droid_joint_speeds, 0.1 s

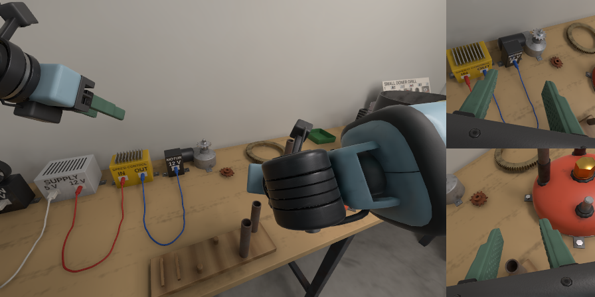R joints 152 28 -107 125 -124 89 109, 554 -114 179, 79 -14 -60, -17 -98 0, 44. L joints 129 52 -55 116 -110 87 45, 577 226 324, 76 -21 -61, -26 -97 1, 54. Torso joints 271. Base. Camera 245 -1 436, 86 -1 -50, -1 -100 0

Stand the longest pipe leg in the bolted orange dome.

[-0.06, -0.38, 0.10, 0.36, 0.10, 0.31, 0.54, 0.60, -0.01, 0.00, -0.01, 0.01, -0.01, 0.00, 0.01, 0.51, 0.005, 0.000, 0.000, 0.00]
